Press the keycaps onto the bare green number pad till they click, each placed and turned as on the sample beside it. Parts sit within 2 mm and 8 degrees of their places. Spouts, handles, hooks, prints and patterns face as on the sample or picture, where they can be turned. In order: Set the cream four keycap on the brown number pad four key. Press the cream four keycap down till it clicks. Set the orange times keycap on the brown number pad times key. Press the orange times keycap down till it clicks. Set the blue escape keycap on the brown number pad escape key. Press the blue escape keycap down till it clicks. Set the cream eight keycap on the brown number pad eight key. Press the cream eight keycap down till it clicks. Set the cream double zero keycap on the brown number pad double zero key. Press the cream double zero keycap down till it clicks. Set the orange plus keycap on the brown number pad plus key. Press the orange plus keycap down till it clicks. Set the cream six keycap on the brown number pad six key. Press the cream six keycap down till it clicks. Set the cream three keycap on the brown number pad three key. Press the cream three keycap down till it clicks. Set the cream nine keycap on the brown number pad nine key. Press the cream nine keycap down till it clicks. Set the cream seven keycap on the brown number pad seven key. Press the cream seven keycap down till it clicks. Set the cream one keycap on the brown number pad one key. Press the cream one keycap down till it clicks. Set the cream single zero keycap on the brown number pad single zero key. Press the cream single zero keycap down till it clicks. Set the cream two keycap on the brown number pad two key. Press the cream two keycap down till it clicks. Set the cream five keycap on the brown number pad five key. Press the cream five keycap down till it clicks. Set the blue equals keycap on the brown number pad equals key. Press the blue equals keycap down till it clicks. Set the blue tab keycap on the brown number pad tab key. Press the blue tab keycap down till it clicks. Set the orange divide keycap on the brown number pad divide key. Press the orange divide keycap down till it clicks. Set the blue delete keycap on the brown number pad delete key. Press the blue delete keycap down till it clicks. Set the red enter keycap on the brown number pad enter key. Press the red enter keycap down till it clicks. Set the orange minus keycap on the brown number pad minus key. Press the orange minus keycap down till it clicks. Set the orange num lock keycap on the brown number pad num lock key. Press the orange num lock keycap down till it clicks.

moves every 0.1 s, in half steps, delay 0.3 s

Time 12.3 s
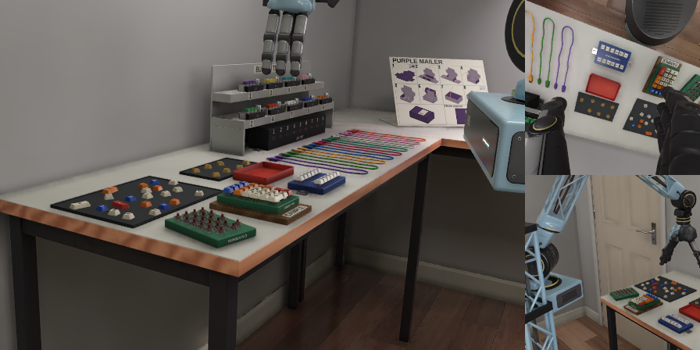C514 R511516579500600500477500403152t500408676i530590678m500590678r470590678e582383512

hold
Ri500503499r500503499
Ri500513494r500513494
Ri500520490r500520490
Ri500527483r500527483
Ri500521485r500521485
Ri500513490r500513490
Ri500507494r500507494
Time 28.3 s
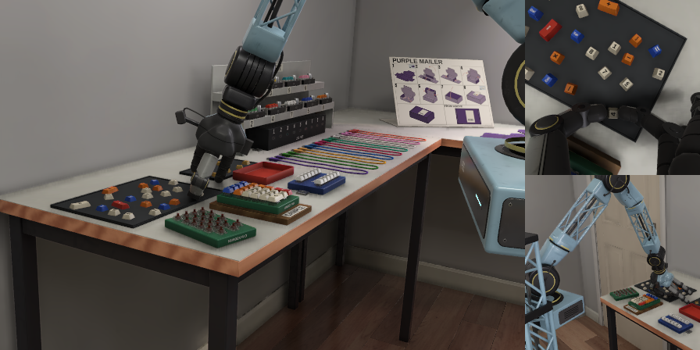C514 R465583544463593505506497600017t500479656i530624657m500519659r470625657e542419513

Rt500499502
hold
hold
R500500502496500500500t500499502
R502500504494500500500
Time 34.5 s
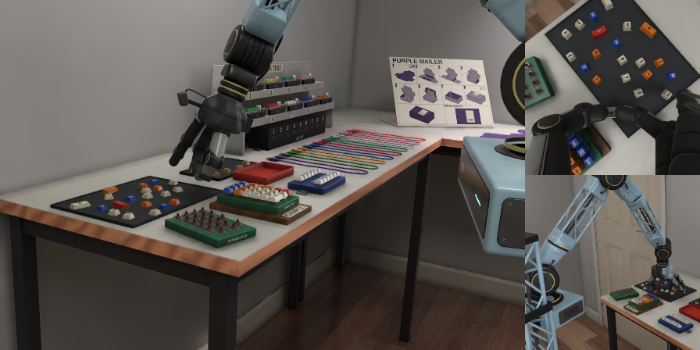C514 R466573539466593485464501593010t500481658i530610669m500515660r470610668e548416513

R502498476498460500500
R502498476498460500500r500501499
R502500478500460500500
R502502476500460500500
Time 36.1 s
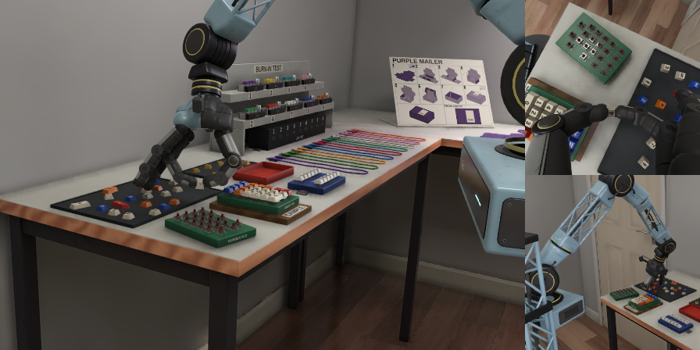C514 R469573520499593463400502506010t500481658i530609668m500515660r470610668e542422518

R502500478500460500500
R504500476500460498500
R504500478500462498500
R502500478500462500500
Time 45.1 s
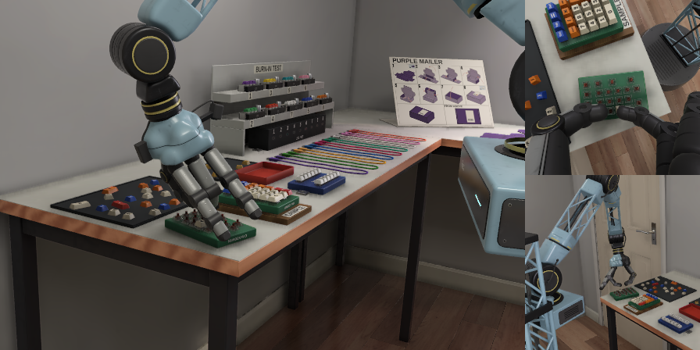C514 R472572487530593522559500419014t500480658i530622659m500518660r470619662e525422494

R469504538500536500500
R469504538500538500500i500503497
R471502538502538502500i500503497
R471504538502538500500
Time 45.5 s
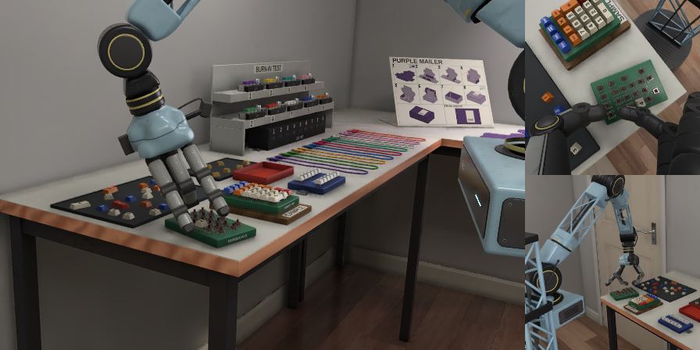C514 R465573494535593514535501406017t500479658i530623659m500519660r470624657e523426499

R469504536500536500500
R469504538500536500500
R471502538500536502500
R471502536502538502500
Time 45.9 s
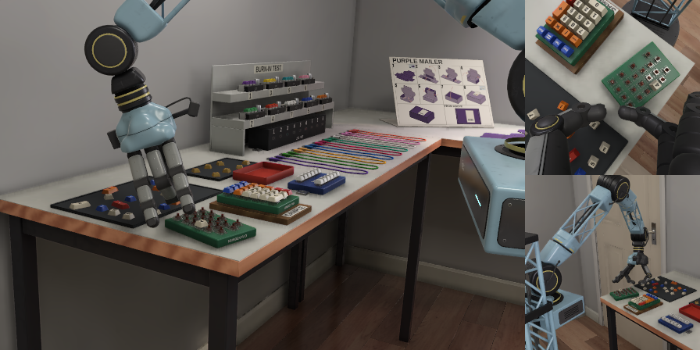C514 R459573502538593504508501400017t500478658i530623659m500519660r470624657e520432503

R471504540502538500500
R469504538500538500500
R469504536500536500500
R471504536500536500500
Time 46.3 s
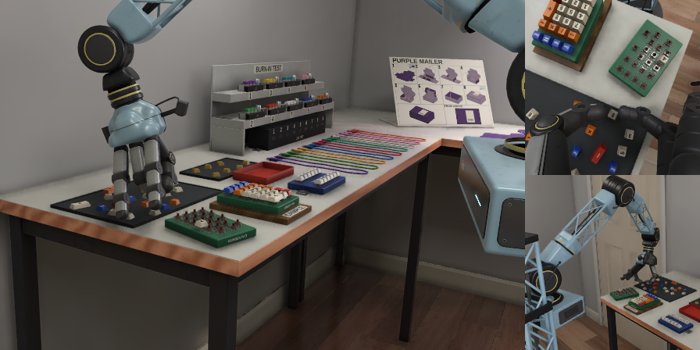C514 R452574510537593493478502402017t500478658i530623659m500519660r470624657e517438509

R474508532500532500500
R480512528500526502500
R487516517502516502500
R495516508502508500500
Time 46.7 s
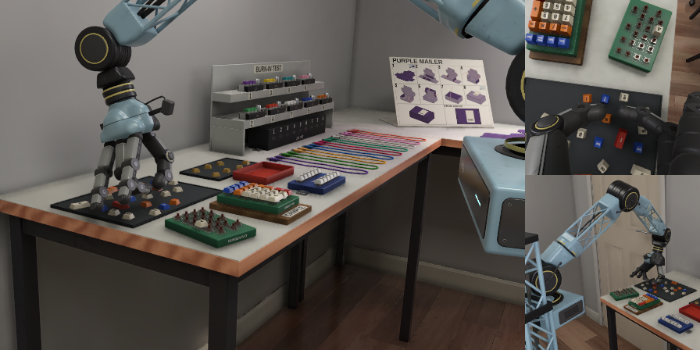C514 R446575518535592484454502411017t500478658i530623659m500519660r470624657e515444513

R496510502
hold
hold
hold
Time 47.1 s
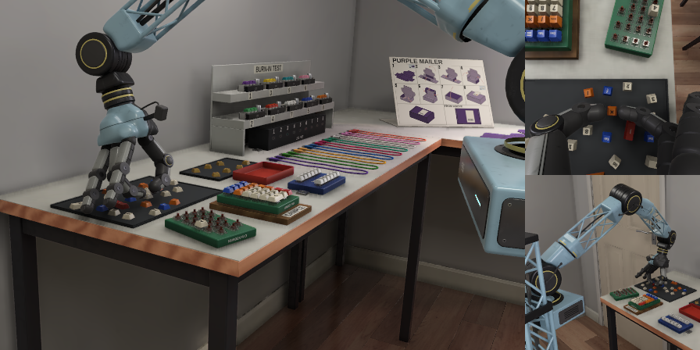C514 R444578520533593482447502415017t500478658i530623659m500519660r470624657e514447515

hold
R500506498
R500514498
R500522498498500502500
R500526498
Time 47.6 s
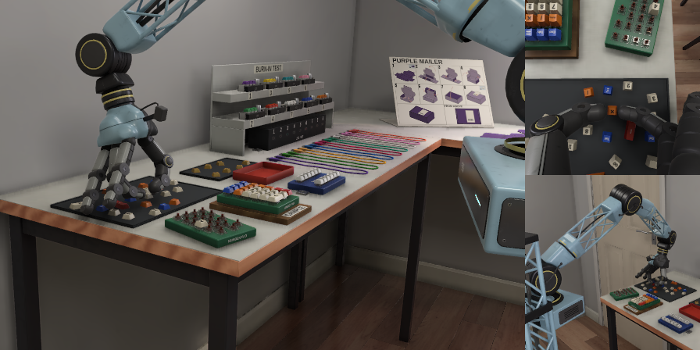C514 R444578520533593482447502415017t500478658i530623659m500519660r470624657e514447515

R502520498
R500512500
R500508500
hold
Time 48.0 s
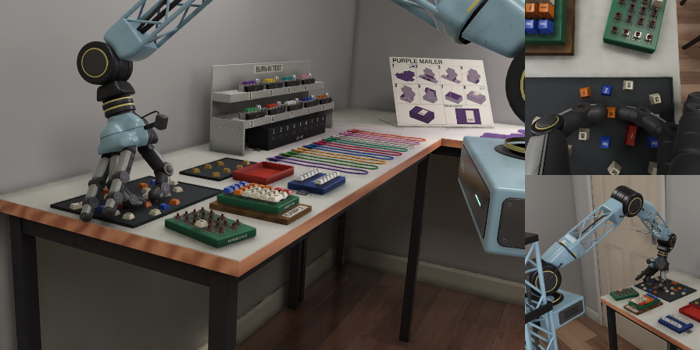C514 R444582520532593481447500415017t500478658i530623659m500519660r470626656e513449516

Rr500498502
hold
Rt500501501i500502498m500499501
Rt500504500m500495500
Rr500499501
Rt500504500m500495500
Rt500499500m500499500
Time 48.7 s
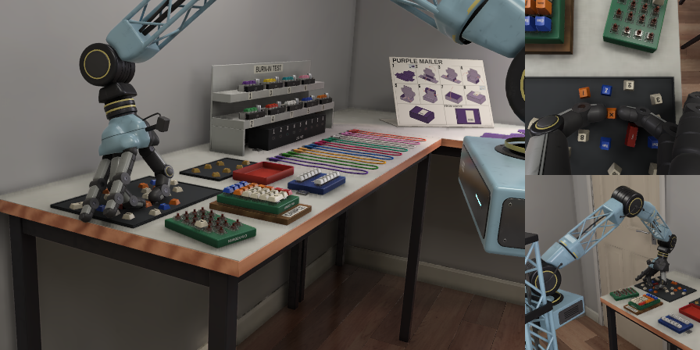C514 R444583520531593480447500415016t500479657i530622659m500519660r470626656e514449516

Rt500500499i500501499m500498499r500496503
Ri500499501r500494505
Rt500501500i500498502m500497499r500493506
Ri500498502r500493506
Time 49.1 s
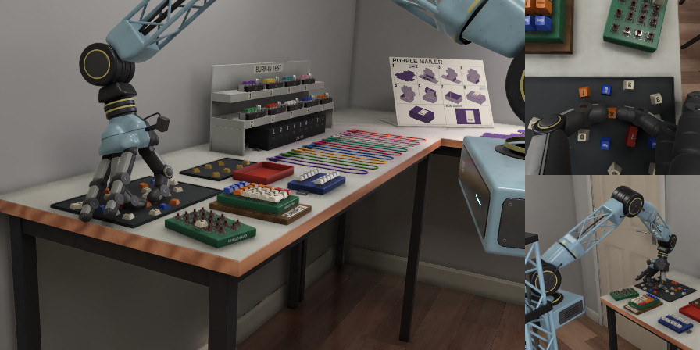C514 R444583520531593480447500415011t500481657i530622660m500515660r470626656e514449516

R500510500
R500516500
R500524500
R500530500
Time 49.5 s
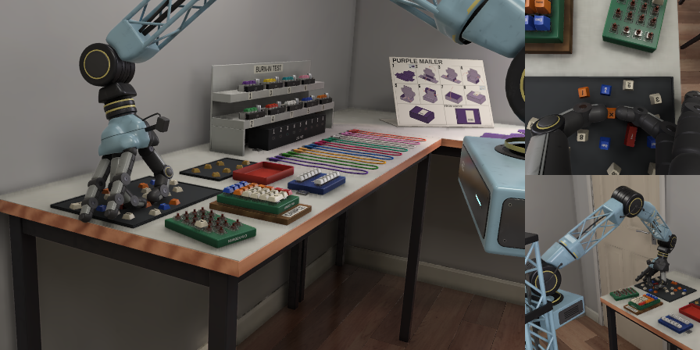C514 R444583519531593480447499415011t500481657i530618663m500515660r470625656e514449516

Ri500500499r500493506
hold
R500526500
R500522500
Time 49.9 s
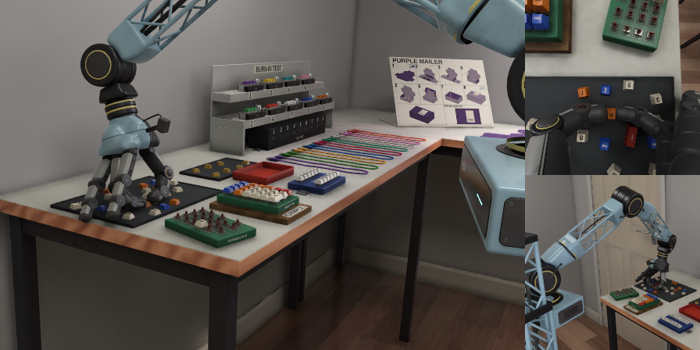C514 R444583519530593480447499415011t500481656i530617664m500515658r470626656e514450517

R500518500
R500516500
R500512500
R500510500
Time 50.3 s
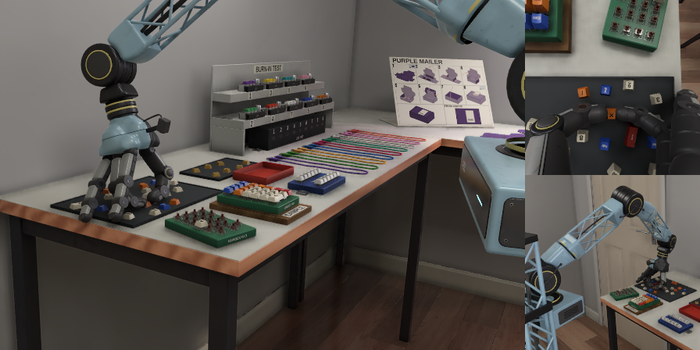C514 R444583519530593480447499415011t500480656i530612668m500515658r470626656e514449517

R500506500
R502504500
R502502500
R502498500
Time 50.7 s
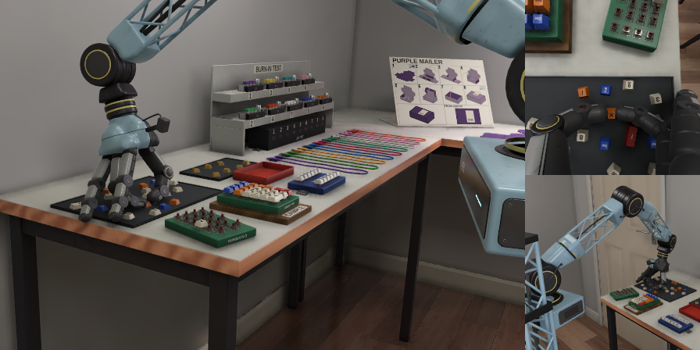C514 R444583519530593480447499415011t500481657i530612668m500515659r470625656e514449517

R502494500
R502490502t500502499i500505496r500493506
R500486502r500492506
R500482500r500492506
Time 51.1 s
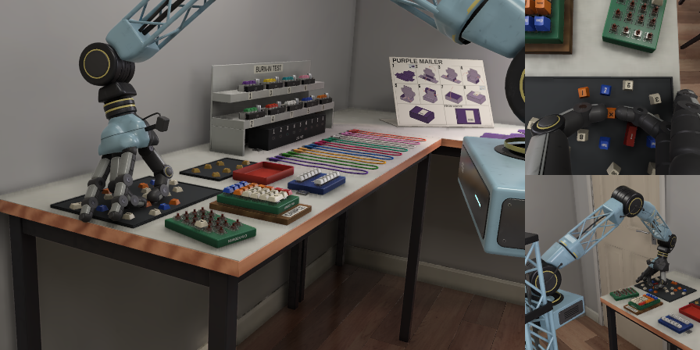C514 R444582519531593480447500415011t500481658i530612668m500515660r470624658e514449516

R500484500r500493505
R500488500
hold
R500498500
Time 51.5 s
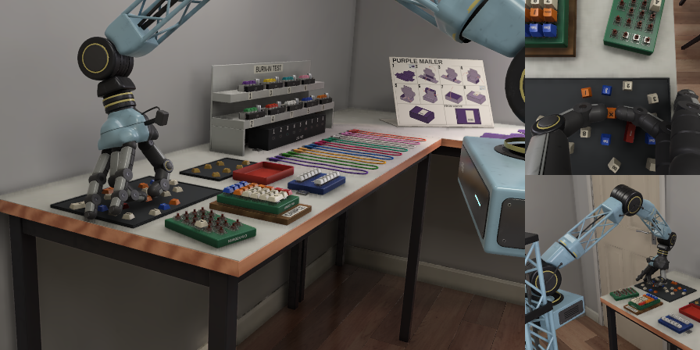C514 R444579520532593481447501415011t500481658i530612667m500515660r470616664e514448515

hold
hold
R509490491500502500500r500498502
R523480480500506500500e520472499
R543476463500508500500e532454494
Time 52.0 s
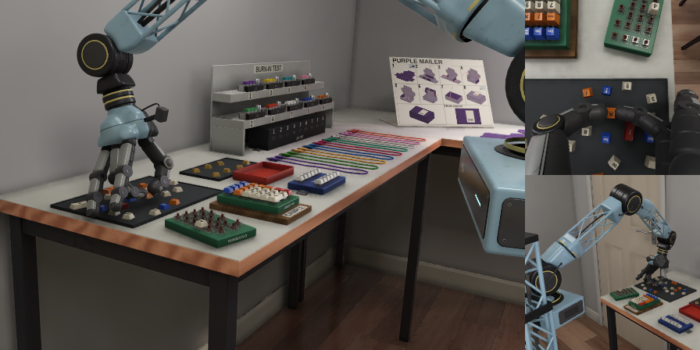C514 R444578520532593481447501415011t500481658i530612667m500515660r470613666e515447515

R561482451500512500500e537446489
R568486441500514500500
R570488439498514500500
R570492441498512500500
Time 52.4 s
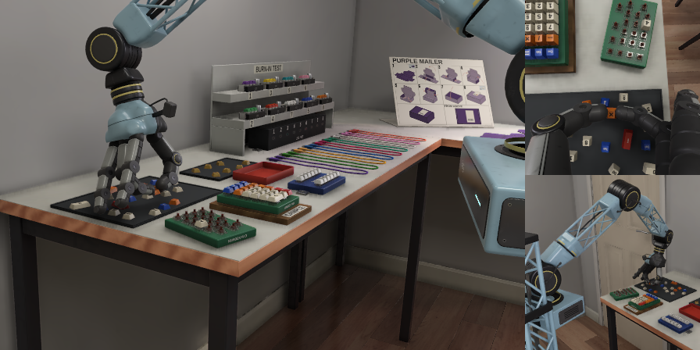C514 R450575514531593480444501417011t500481658i530612667m500515660r470611668e518442514

R568494443498512500500
R562496447498512498500
R551500456498510498500
R532510472500508500500
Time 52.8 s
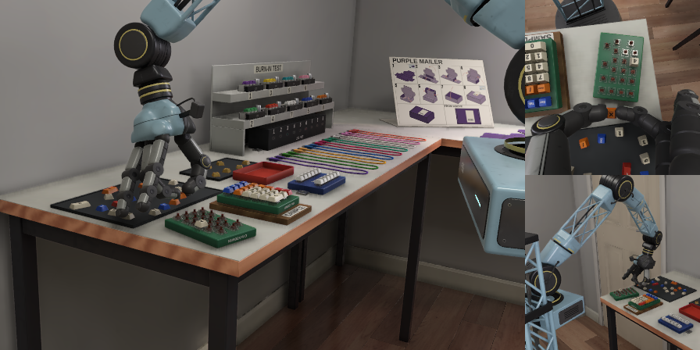C514 R464573502529593477436501423011t500481658i530612667m500515660r470611668e527430510

R517512485500504500500
R506510496
hold
hold
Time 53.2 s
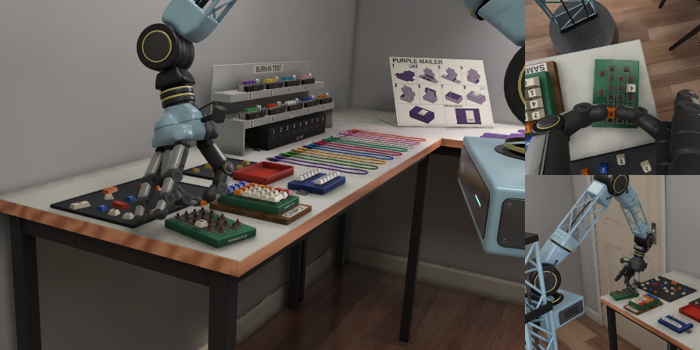C514 R473574494527593475431501428011t500481658i530612667m500515660r470611668e532423507

hold
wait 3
R502506500
R504512500
R504512500498500500500
